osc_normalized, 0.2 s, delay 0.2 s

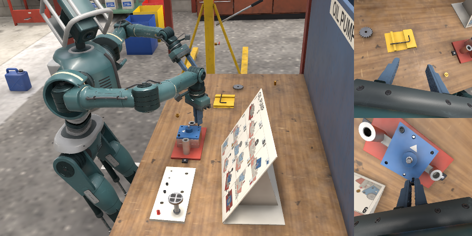R 485 -3 953, 0 0 -100, -72 69 -1, 9. L 409 347 1033, 58 -27 -77, -43 -91 0, 59. Base. Camera 680 -1291 1743, -19 84 -51, 98 17 -8

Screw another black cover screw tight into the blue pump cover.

[0.000, 0.001, -0.023, 0.000, 0.000, 0.000, 0.99, 0.000, 0.000, 0.000, 0.000, 0.000, 0.000, -0.08, 0.000, 0.000, 0.000]
